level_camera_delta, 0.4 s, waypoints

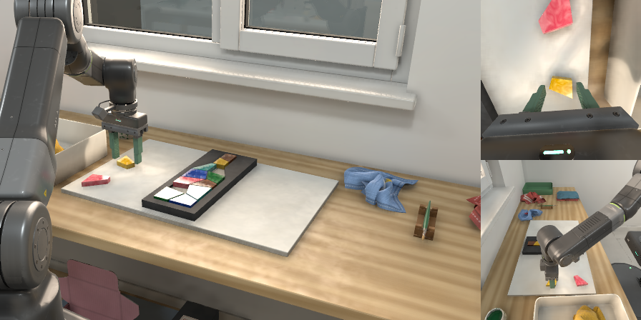R -280 566 1281, 0 100 0, -91 0 41, 59. Base. Camera 605, 1 41 91, 100 -3 0

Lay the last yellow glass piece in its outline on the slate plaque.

R500505500500500500460
